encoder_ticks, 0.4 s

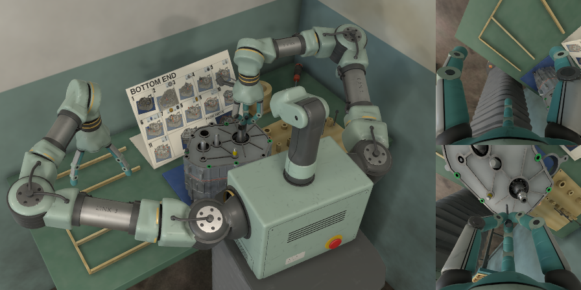R joints 110 28 -93 111 -107 109 -51, 425 -87 294, 0 0 -100, 16 -99 0, 1, tips 0 -9 145, 7 4 146, -7 4 146. L joints 117 67 -97 111 -120 128 -11, 409 369 312, 0 0 -100, 98 -19 0, 142, tips 0 82 146, 71 -41 147, -71 -41 147. Torso joints 352. Base. Camera -555 472 1295, 64 -30 -70, -42 -91 0
3302,2363,993,3313,836,3293,1465,1,0,-9,145,7,4,146,-7,4,146,3375,2810,946,3315,687,3505,1920,142,0,82,146,71,-41,147,-71,-41,147,352,0,0,2048

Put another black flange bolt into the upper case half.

3273,2167,1027,3247,832,3272,1610,0,0,-3,142,-2,-2,141,2,-1,140,3375,2810,947,3316,687,3505,1921,142,0,82,147,71,-41,147,-71,-41,147,352,0,0,2048
